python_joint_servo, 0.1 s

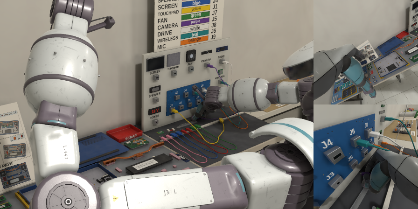R joints 110 42 -96 60 43 -52 126, 1037 -451 0, 52 23 -82, 31 -95 -6, 0, tips 24 44 133, 27 71 135, 9 54 84. L joints 129 77 -55 110 86 -98 30, 609 461 482, 0 0 -100, -100 0 0, 119, tips 21 14 152, 30 -130 154, 6 -130 154. Torso joints 379. Base. Camera -397 959 887, 72 -58 -38, -63 -78 1
right.servo_j([1.920, 0.725, -1.679, 1.050, 0.758, -0.907, 2.200])
right.gripper.move(0.000)
right.move_thumb(0.024, 0.044, 0.133)
right.move_index(0.027, 0.071, 0.135)
right.move_middle(0.009, 0.054, 0.084)
left.servo_j([2.256, 1.349, -0.964, 1.916, 1.507, -1.710, 0.529])
left.gripper.move(0.119)
left.move_thumb(0.021, 0.014, 0.152)
left.move_index(0.030, -0.130, 0.154)
left.move_middle(0.006, -0.130, 0.154)
torso.move(0.379)
base.move(0.000, 0.000, 0.000)

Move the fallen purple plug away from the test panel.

right.servo_j([1.921, 0.726, -1.678, 1.053, 0.758, -0.909, 2.198])
right.move_thumb(0.025, 0.047, 0.132)
right.move_index(0.027, 0.069, 0.134)
